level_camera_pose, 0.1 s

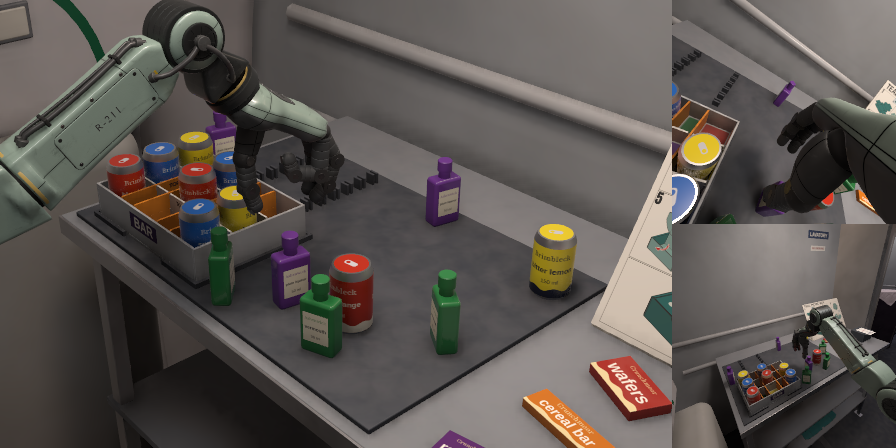R -68 554 1073, -1 100 1, 88 0 48, 60, tips 19 16 149, 31 96 150, 8 96 150, -13 48 79. Camera 1556, 0 49 87, 100 1 0
R483638518499600501588500548060t500500500i500500500m500500500r500500500

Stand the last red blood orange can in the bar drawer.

R492639508500600500597500526060
